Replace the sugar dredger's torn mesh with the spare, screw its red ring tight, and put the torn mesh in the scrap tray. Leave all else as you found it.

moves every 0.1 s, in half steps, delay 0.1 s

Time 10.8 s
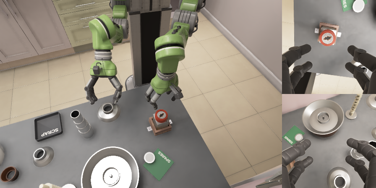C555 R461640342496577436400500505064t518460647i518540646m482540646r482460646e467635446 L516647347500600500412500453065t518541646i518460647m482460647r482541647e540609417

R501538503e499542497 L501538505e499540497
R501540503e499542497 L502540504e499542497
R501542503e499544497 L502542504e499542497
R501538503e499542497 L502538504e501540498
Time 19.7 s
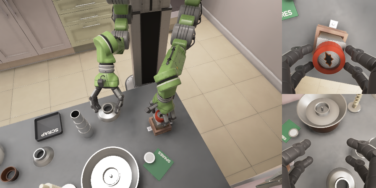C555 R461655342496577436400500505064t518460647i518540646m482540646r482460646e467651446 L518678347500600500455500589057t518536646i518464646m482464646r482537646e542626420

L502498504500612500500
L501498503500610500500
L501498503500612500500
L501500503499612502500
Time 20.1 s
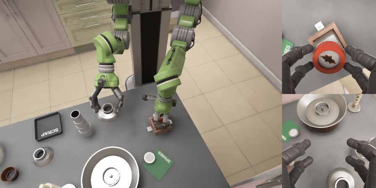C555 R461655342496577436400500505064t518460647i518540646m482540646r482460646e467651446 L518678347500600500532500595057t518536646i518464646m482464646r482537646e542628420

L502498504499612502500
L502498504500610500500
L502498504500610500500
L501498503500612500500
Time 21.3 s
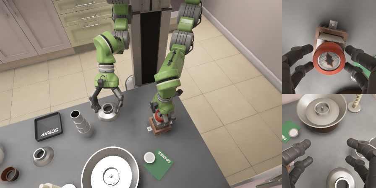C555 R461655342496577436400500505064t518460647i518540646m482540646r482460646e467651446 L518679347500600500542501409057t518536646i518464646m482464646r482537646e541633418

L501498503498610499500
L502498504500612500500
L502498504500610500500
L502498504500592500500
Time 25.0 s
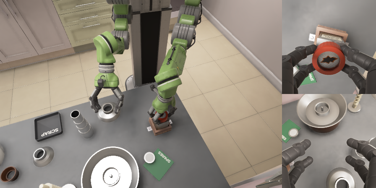C555 R461655342496577436400500505064t518460647i518540646m482540646r482460646e467651446 L518678347499600500579500561040t519527645i518472646m482472646r482527645e542624420

L500496504500390500500
L501496503500390500500
L501496503500392500500
L502498504500390500500
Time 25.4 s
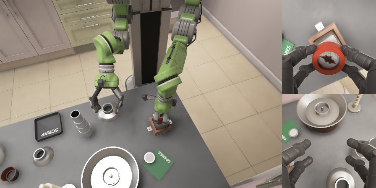C555 R461655342496577436400500505064t518460647i518540646m482540646r482460646e467651446 L518678347500600500513500599040t519527645i518472646m482472646r482527645e542620421

L502498504500390500500
L502498504500390500500i501544477m501544477r501458479
L502498504500392500500i501544477m501544477r501458479
L501498503500392500500i501544477m501544477r501458479
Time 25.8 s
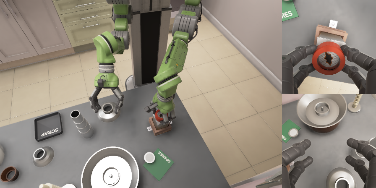C555 R461655342496577436400500505064t518460647i518540646m482540646r482460646e467651446 L518678347500600500440500580040t519527645i518472646m482472646r482527645e542614421

L501498503500392500500i501544478m501544478r501458480
L501496503500402500500i501544478m501544478r501458480
L502498504500418500500i501544478m501544478r501458480
L502490504499450502500i501544478m501544478r501458480
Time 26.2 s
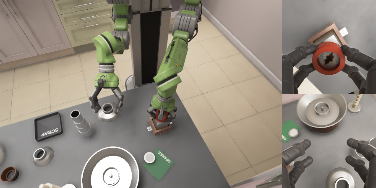C555 R461655342496577436400500505064t518460647i518540646m482540646r482460646e467651446 L518678347500600500402500518040t519527645i518472646m482472646r482528645e542613421

L502486504i501544477m501544477r501458479
L501486503i501544477m501544477r501458479
L501492503500500500500i501544478m501544478r501458480
Li501544478m501544478r501458480
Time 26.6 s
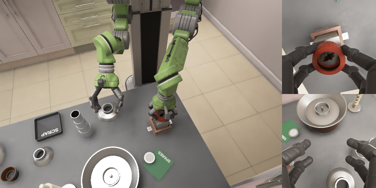C555 R461655342496577436400500505064t518460647i518540646m482540646r482460646e467651446 L518676347500600500400499496040t519527645i518472646m482472646r482528645e542613421

Li501544478m502544478r502458480
Rt500502500i500498500m500498500r500502500 Li502544477m502544477r502458479
Rt500504500i500494500m500494500r500506500 L502494504i502544477m502544477r502458479e499504497
R502498504t500501500i500498500m500498500r500502500e500500496 L502488504i502544478m502544478r502458480e499508497
R513500505500498500500e501498498 L502480504i502544478m502544478r502458480e499506497
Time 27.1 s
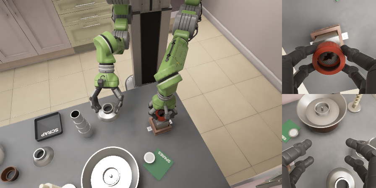C555 R461655342496577436400500505058t518462647i518537646m482537646r482463646e467651445 L518675347500600500400500495040t519527645i518472646m482472646r482528645e542613421

R527502506500494500500t500499500 L502472501i502544478m502544478r502458480
R552504509498488499500i500501500m500501500r500499500 L512468500497498501500i502544477m502544477r502458479
R576508511498484499500 L525468500493498500500i502544477m502544477r502458479
R596512513500480500500 L550480501484496504500i502544478m502544478r502458480
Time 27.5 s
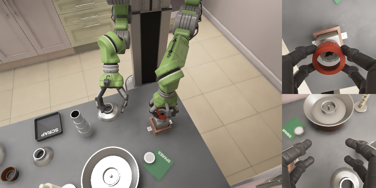C555 R466656343499577436400500501060t518462647i518538646m482538646r482462646e468651447 L519671347500600499400499495040t519527645i518472646m482472646r482528645e543613421

R604512516500476500500 L573492500475494507500i502544478m502544478r502458480
R606514517500476500500 L587502508468492507500i502544477m502544477r502458479
R606514517500476500500 L590502517465492505500i502544477m502544477r502458479
R604514516500476500500 L586500526463492504500i502544477m502544477r502458479
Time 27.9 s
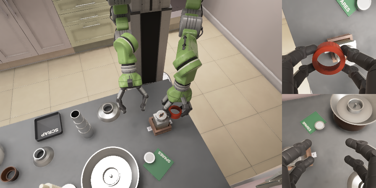C555 R490659345510577437401499484060t518462647i518538646m482538646r482462646e472652449 L534668346496598480401494491039t519527645i518472646m482472646r482528645e551622431

R602514515499476497500 L583498531462494501500i502544478m502544478r502458480
R596514513499478497500 L581496535463494500500i502544478m502544478r502458480
R583512513500480500500 L582492538466492499500i502544477m502544477r502458479
R561506510500486500500 L581492539469490498500i502544477m502544477r502458479
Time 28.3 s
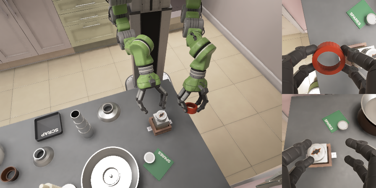C555 R510662348520577439405500468060t518462647i518538646m482538646r482462646e475653449 L551667351495589454401489489039t519527645i518472646m482472646r482528645e560637450

R538504506499492497500 L575492538472490496500i502544477m502544477r502458479
R517502503499496497500 L556494527481492496500i502544478m502544478r502458480
L536496518490494497500i502544478m502544478r502458480
R499498502 L516498509i502544477m502544477r502458479
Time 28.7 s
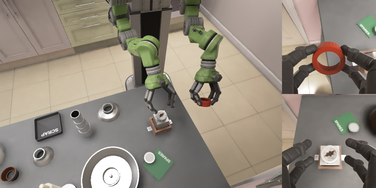C555 R518663349524576440407500463060t518462647i518538646m482538646r482462646e477653449 L565665357500579439402488485039t519527645i518472646m482472646r482528645e565645466

Re503506495 Li502544477m502544477r502458479e502552480
Li502544477m502544477r502458479
L499500502i502544477m502544477r502458479
Li502544477m502544477r503458479
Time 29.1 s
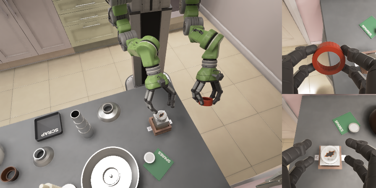C555 R518663349524576440407500463060t518462647i518538646m482538646r482462646e478654448 L566665358501579439402489484039t519527645i518472646m482472646r482528645e565646467

Li503544477m503544477r503458479
Li503544477m503544477r503458479
R497500501 L498500499i503544477m503544477r503458479
Li503544477m503544477r503458479e500552475
Li503544477m503544477r503458479e499552477
Li503544477m503544477r503458479e501552478
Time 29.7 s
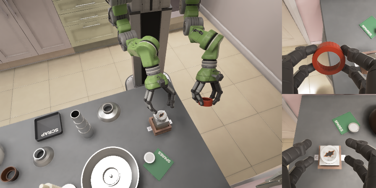C555 R517663349524576440407500463060t518462647i518538646m482538646r482462646e477654448 L566665357501579439402489484039t519527645i518472646m482472646r482528645e565646467

Li503544477m503544477r503458479e501552478
Li503544477m503544477r503458479
Li503544477m503544477r503458479
R500502500 Li503544477m503544477r503458479
R500512496 Li503544477m503544477r503458479
R504524489 Li503544477m503544477r503458479
R505536482 Li503544477m503544477r503458479
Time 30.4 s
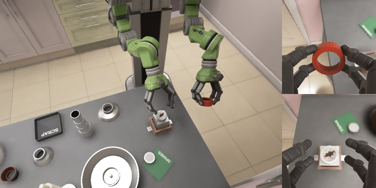C555 R517664348524576440407500463060t518462647i518538646m482538646r482462646e477654448 L566665357501579439402489484039t519527645i518472646m482472646r482528645e565646467

R505542482 Li503544477m503544478r503458480
R503540490499500502500 Li503544477m503544478r503458480
R502530497 Li503544477m503544477r503458479
R500520500 Li503544477m503544477r503458479
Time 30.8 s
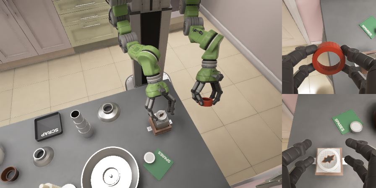C555 R518672345524577440407500463060t518462647i518538646m482538646r482462646e478657447 L566665357501579439402489484039t519527645i518472646m482472646r482528645e565646467

R499510502 Li503544477m503544478r503458480
Li503544477m503544478r503458480
Lt498470488i503544477m503544478r503458480
Li503544477m503544478r503458480
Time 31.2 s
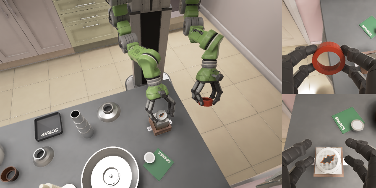C555 R518675345524576440407500463060t518462647i518538646m482538646r482462646e477658448 L566665357501579439402489484039t519527645i518472646m482472646r482528645e565646467

Li503544477m503544477r503458479
Rt500505500i500495500m500495500r500505500 Lt499470487i503544477m503544477r503458479
Rt500511500i500490500m500490500r500510500 Li503544477m503544477r503458480
Rt500508499i500489499m500489499r500511499 Li503544477m503544477r503458480
Rt500501500i500499500m500499500r500501500 Li503544477m503544477r504458479
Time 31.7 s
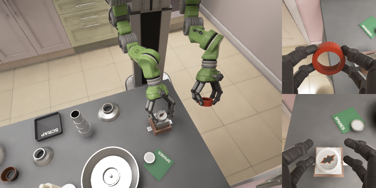C555 R518675345524576440407500463051t518467647i518534647m482534647r482466647e478658448 L566665357501579439402489484040t519527646i518472646m482472646r482528645e565646467

Rt500502500i500498500m500501500 Li503544477m503544477r504458479
Rt500512497i500484496m500482496r500518496 Li503544477m503544477r504458480
Rt500523493i500469489m500467489r500533489 Li503544477m503544477r504458480
Rt500522492i500469487m500464486r500537486 Li503544477m503544477r504458480
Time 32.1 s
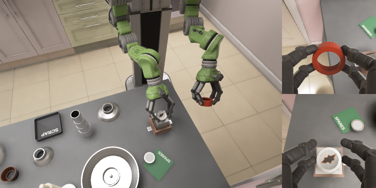C555 R519675345524576440407500463036t518474646i518526646m482530646r482469646e478658448 L566665357501579439402489484040t519527646i518472646m482472646r482528645e565646467

Rt500490503i500513504m500498500r500503500 Li503544477m503544477r504458480
R500494500i500524509r500503500 Li503544477m503544477r504458480
R500488500r500504500 Li503544477m503544477r504458480
R499482502m500496500r500506500 Li503544477m503544477r504458480
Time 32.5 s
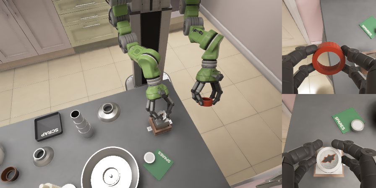C555 R519675344524576440407500463025t518478645i518518644m482531647r482469647e478658448 L566665357501579439402489484040t519527646i518472646m482472646r482528645e565646467

R495476504m500495500 Li503544477m504544477r504458480
R485468503502502501500r500507499 Li503544477m504544477r504458480
R465462505502506501500m500493499r500507499 Li504544477m504544477r504458480
R439458506503512499500r500508498 Li504544477m504544477r504458480
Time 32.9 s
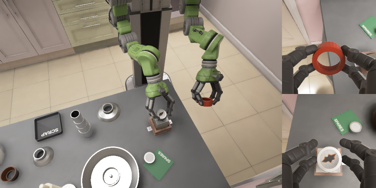C555 R517671345523577440407499463038t518473646i518527647m482531647r482469647e478656447 L566665357501579439402489484040t519527646i518472646m482472646r482528645e565646467

R416458510503518499500m500492498 Li504544477m504544477r504458480
R401456512502522501500m500491498r500508498 Li504544477m504544477r504458480
R394462516503522502500r500508498 Li504544477m504544477r504458480
R392464516503524502500m500490498r500509498e481498501 Li504544477m504544477r504458480e501498498
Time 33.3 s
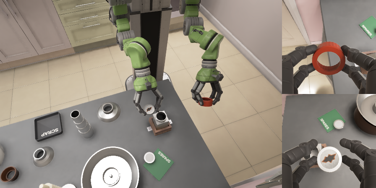C555 R502662346517578439403500474039t518473646i518527647m482531647r482470647e474653448 L566665357501579439402489484040t519527646i518472646m482472646r482528645e565646467

R390468515503526502500e480500498 Li504544477m504544477r504458480
R390470515502526501500m500489498r500510498e481502494 Li504544477m504544477r504458480e500496500
R390472515502526501500m500489497e480500491 Li504544477m504544477r504458480e500494500
R390476515502528501500m500488497r500511497e480498491 Li504544477m504544477r504458480
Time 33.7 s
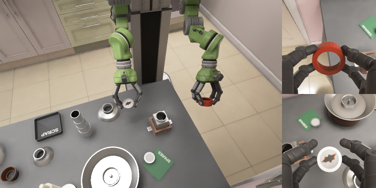C555 R479656349506579439400500491039t518473646i518527647m482531647r482470647e470653449 L566665357501579439402489484040t519527646i518472646m482472646r482528645e565645467

R388478514502528501500m500488497e478490494 Li504544477m504544477r504458480e501504498
R387482516502528501500m500487497r500512497e477498487 Li504544477m504544477r504458480e499504497
R387486516502528501500e476500486 Li504544477m504544477r504458480
R389488513502528501500r500513497e475496488 Li504544477m504544477r504458480
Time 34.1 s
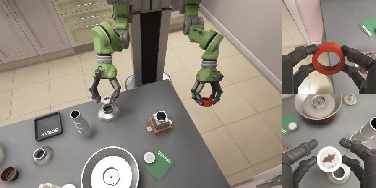C555 R455651352494580440401501510039t518473646i518527647m482530647r482470647e465652448 L566665357501579439402489484040t519527646i518472646m482472646r482528645e565645467

R387494512502528501500m500486497e476492489 Li504544477m504544477r504458480
R386500511499528502500r500514497e475498488 Li504544477m504544477r504458480
R388506507499528502500m500485496e472502489 Li504544477m504544477r504458480
R389512505499526502500r500515497e469506485 Li504544477m504544477r504458480e501498498
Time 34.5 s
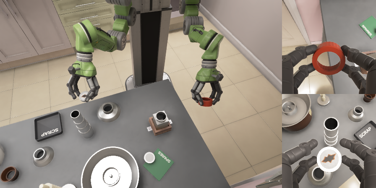C555 R432650354483580442404501529039t518473646i518527647m482530647r482470647e460651445 L566665357501579439402489484040t519527646i518472646m482472646r482528645e565645467

R392520500499524502500m500484496 Li504544477m504544477r504458480
R394532497498522503500r500516496 Li504544477m504544477r504458480
R397542492496520502500m500484496 Li504544477m504544477r504458480
R402552486496518502500r500517496 Li504544477m504544477r504458480
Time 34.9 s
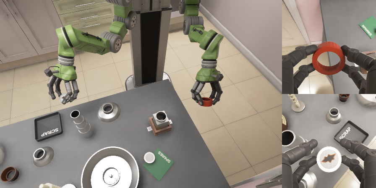C555 R409655355473580446411500545039t518473646i518527647m482530647r482470647e453652442 L566665357501579439402489484040t519527646i518472646m482472646r482528645e565645467

R410562481498516503500m500483496 Li504544477m504544477r504458480
R420572475498512503500 Li504544477m504544477r504458480
R427578470496510502500r500518495 Li504544477m504544477r504458480
R436584466495508504500m500482495 Li504544477m504544477r504458480
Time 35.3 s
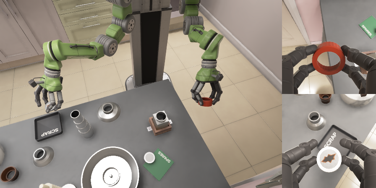C555 R389667351467579449416500555039t518473646i518527647m482530647r482470647e447655439 L566665357501579439402489484040t519527646i518472646m482472646r482528645e565645467

R450584467r500519495 Li504544477m504544477r504458480
R466580471496502502500 Li504544477m504544477r504458480
R479564476496502502500m500481495r500519495 Li504544477m504544477r504458480
R490544485r500520495 Li504544477m504544477r504458480
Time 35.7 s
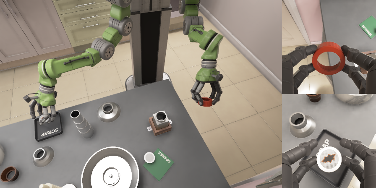C555 R377685344464578449418501558039t518473646i518527647m482530647r482470647e443658436 L566665357501579439402489484040t519527646i518472646m482472646r482528645e565645467

R500522493m500480495 Li504544477m504544477r504458480
R503508499 Li504544477m504544477r504458480
Rr500521494 Li504544477m504544477r504458480
Li504544477m504544477r504458480
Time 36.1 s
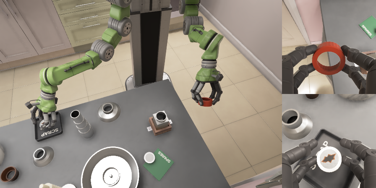C555 R376691342463577448419500558039t518473646i518527647m482530647r482470647e443660436 L566665357501579439402489484040t519527646i518472646m482472646r482528645e565645467

Rm500479494 Li504544477m504544477r504458480
Rr500522494 Li504544477m504544477r504458480
Rm500478494 Li504544477m504544477r504458480
R504496500 Li504544477m504544477r504458480
Rr500523493 Li504544477m504544477r504458480
Rm500477494 Li504544477m504544477r504458480
Li504544477m504544477r504458480
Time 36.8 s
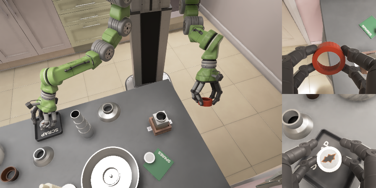C555 R376691342463577448419500558039t518473646i518527647m482530647r482470647e443660436 L566665357501579439402489484040t519527646i518472646m482472646r482528645e565645467

Rr500524493 Li504544477m504544477r504458480
Rm500476493e503488502 Li504544477m504544477r504458480e501492503
R500506504 Li504544477m504544477r504458480
R497516505 Li504544477m504544477r504458480
R497530505r500525492 Li504544477m504544477r504458480
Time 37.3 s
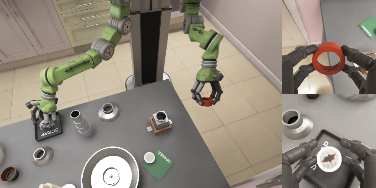C555 R376692342463577448419500558039t518473646i518527647m482530647r482470647e443658436 L566665357501579439402489484040t519527646i518472646m482472646r482528645e565644468

R496530502m500475492 Li504544477m504544477r504458480
R498528503 Li504544477m504544477r504458480
R498518503r500526492 Li504544477m504544477r504458480
R501506503m500474492 Li504544477m504544477r504458480
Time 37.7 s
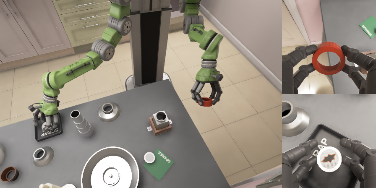C555 R375698342463577448419500558039t518473646i518527647m482530647r482470647e443660437 L566665357501579439402489484040t519527646i518472646m482472646r482528645e565644468

Li504544477m504544477r504458480
Li504544477m504544477r504458480
R502498501m500473491r500527491 Li504544477m504544477r504458480
Rt500497500i500503500m500476492r500525492 Li504544477m504544477r504458480
Rt500491500i500509500m500482493r500519493 Li504544476m504544477r504458480
Rt500491500i500510500m500485494r500516494 Li504544476m504544477r504458480
